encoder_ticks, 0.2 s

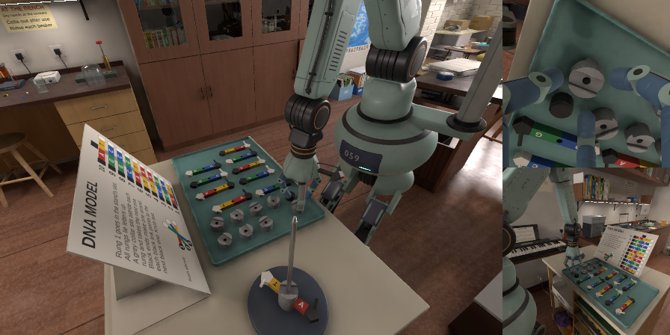R joints 0 26 127 0 17 17, 354 -2 49, 1 0 -100, 96 -29 1, 45, tips 0 -31 147, 27 15 146, -26 15 147. Torso joints 215. Base. Camera 754 290 520, -51 -62 -60, -75 66 -5
2051,2341,3492,2045,2241,2238,45,0,-31,147,27,15,146,-26,15,147,215,0,0,2048

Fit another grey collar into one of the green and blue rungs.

2050,2342,3489,2039,2243,2244,45,0,-32,147,27,15,146,-27,15,146,215,0,0,2048
